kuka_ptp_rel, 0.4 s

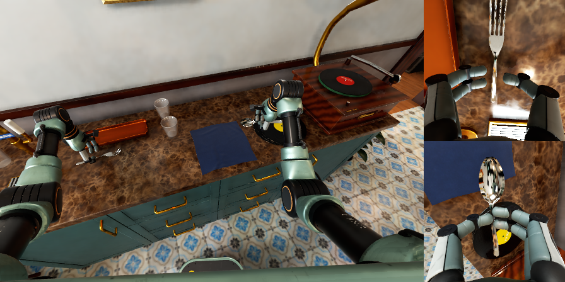R joints 36 3 83 9 -97 1, 664 -232 1022, 37 10 -92, 93 0 37, 0, tips 0 -11 130, 12 5 131, -12 5 131. L joints 41 31 50 27 -94 0, 577 500 925, 2 -7 -100, -95 -32 0, 25, tips 0 22 129, 12 -20 130, -12 -20 130. Torso joints 804. Base. Camera 131 -2 1559, 62 -2 -78, -4 -100 0

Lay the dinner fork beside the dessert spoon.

R: PTP_REL {A1 -0.03, A2 0.01, A3 0.07, A4 0.01, A5 -0.03, A6 0.01}
R: GRIP(0.3)
L: PTP_REL {A1 0.26, A2 -0.87, A3 -3.96, A4 -0.77, A5 3.57, A6 -1.22}
L: GRIP(19.3)
L: SET_thumb({thumb_x 0.0, thumb_y 0.1, thumb_z -1.1})
L: SET_index({index_x 0.0, index_y 0.5, index_z -0.1})
L: SET_middle({middle_x 0.0, middle_y 0.5, middle_z -0.1})
